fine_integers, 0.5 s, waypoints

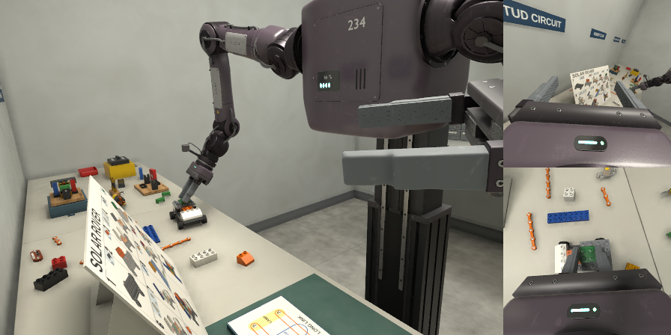R 279 -556 882, 63 -6 -77, -9 -100 0, 31. L 416 274 1189, 55 -83 -7, -81 -56 16, 110. Base. Camera 625 431 1233, -52 -82 -25, -84 55 -6
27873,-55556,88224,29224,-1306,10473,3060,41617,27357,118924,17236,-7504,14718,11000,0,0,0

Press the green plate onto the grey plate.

27865,-55468,88567,29218,-1299,10486,0,41530,27401,118916,17217,-7499,14733,11000,1,3,-2
